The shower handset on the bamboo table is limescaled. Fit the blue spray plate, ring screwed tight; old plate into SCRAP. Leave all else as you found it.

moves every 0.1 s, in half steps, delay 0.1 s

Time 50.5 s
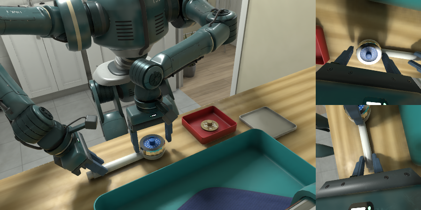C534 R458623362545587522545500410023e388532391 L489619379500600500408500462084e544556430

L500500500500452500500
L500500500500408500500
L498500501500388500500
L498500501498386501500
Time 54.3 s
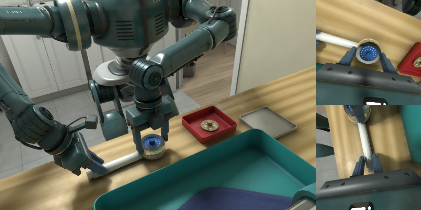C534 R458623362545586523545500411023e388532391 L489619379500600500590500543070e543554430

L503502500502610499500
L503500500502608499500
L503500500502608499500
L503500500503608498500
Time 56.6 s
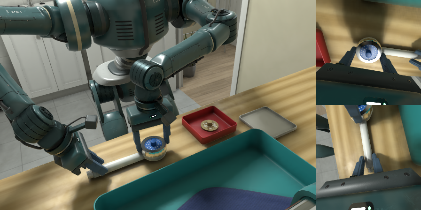C534 R458623362545586522544500410023e387532391 L489619378500600499406500467070e544556430

hold
hold
hold
hold
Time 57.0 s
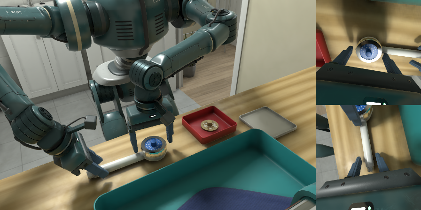C534 R458623362545586522544500410042e387532391 L489619379500600500405500469088e544556430

hold
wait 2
R500480500 L500482500
R500454500 L500458500
R501428502 L500434500
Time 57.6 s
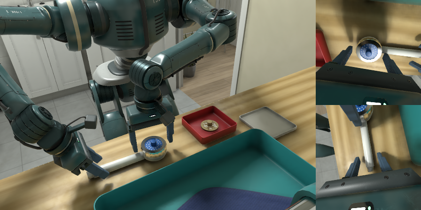C534 R458621361545586523545500411050e387531392 L489618379500600500405500469090e544556430

R501414502 L499420498
R500414500e482474523 L500422500
R500426500e482484520 L500432500
R500446500e489490513 L500450500
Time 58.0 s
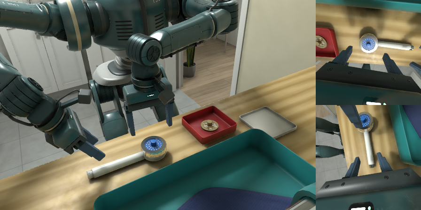C534 R458604362545586522545500410050e384525396 L489602379500600500405500469090e544547431

R500464500 L500466500
R500482500
R500494500 L500496500
hold
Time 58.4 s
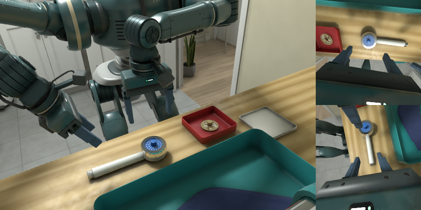C534 R458596362545586522544500410050e382523399 L489595379500600500405500469090e543543431

hold
hold
hold
hold
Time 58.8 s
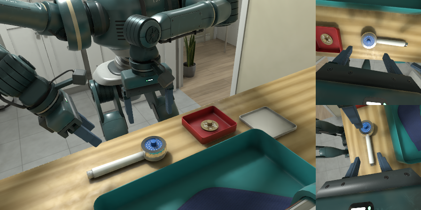C534 R458595362545586522545500410050e382523399 L489594379500600500405500469090e543543431

hold
hold
hold
hold
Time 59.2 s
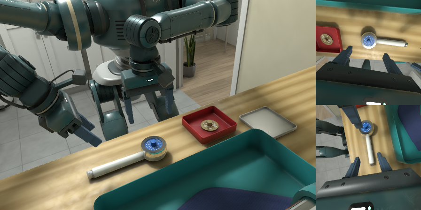C534 R458595362545586522545500410050e382523399 L489594379500600500405500469090e543543431

done
